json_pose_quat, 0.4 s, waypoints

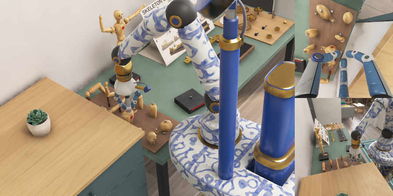R 439 91 912, 0 1 -100, 22 98 1, 15, tips 0 -18 146, 13 7 145, -13 7 145. Base. Camera -543 1024 2121, 52 -55 -65, -77 -63 -8
{"arm": {"position": [0.439, 0.091, 0.912], "rotation": [0.001, -0.111, -0.994, -0.004], "gripper": 0.015, "thumb": [0.000, -0.018, 0.146], "index": [0.013, 0.007, 0.145], "middle": [-0.013, 0.007, 0.145]}, "base": [0.000, 0.000, 0.000]}

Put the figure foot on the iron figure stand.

{"arm": {"position": [0.441, 0.087, 0.806], "rotation": [0.001, -0.112, -0.994, -0.004], "gripper": 0.021, "index": [0.016, 0.009, 0.146], "middle": [-0.016, 0.009, 0.146]}}
